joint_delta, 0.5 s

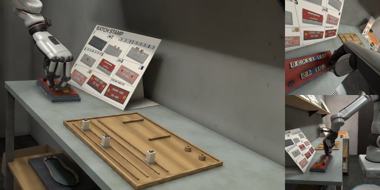R joints -28 -7 129 -58 70 84, 464 94 56, -4 6 -100, 57 -81 -8, 3, tips 21 54 176, 34 79 178, 9 78 178, -14 61 80, -31 59 72. Torso joints 365. Base. Camera 15 -1037 388, 58 76 -27, 81 -58 12

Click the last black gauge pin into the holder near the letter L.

R498505499500499504497t501508498i499494498m500498499r499500500l501500500 B500500500
